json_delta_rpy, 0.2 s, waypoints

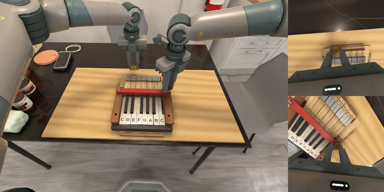R 546 -88 108, 0 0 -100, 61 -79 0, 25. L 711 77 86, 0 0 -100, 8 -100 0, 26. Base. Head 2 51. Camera 131 2 565, 62 2 -78, 4 -100 0

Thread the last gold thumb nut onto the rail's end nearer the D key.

{"right": {"position": {"x": -0.4, "y": -0.3, "z": -3.5}, "rotation": {"roll": -0.1, "pitch": 0.1, "yaw": 0.1}, "grip": 0.00}, "left": {"position": {"x": -36.3, "y": 11.5, "z": 23.0}, "rotation": {"roll": 0.1, "pitch": 0.6, "yaw": 12.5}, "grip": 0.00}}
